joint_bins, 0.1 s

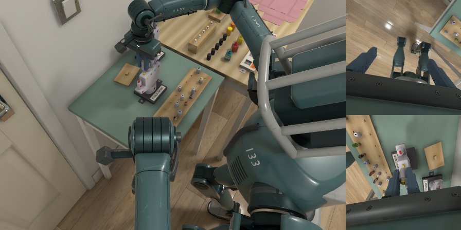R joints 112 52 -104 96 -76 92 -29, 479 -272 189, 0 0 -100, 95 -31 1, 15. L joints 135 45 -98 118 -51 97 -107, 316 155 310, 0 0 -100, 0 -100 0, 110. Torso joints 314. Base. Camera 259 336 877, 9 -53 -84, -97 -25 5

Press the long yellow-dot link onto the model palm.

128 128 128 128 128 128 128 0 128 128 128 128 128 128 128 255 128 128 128 128
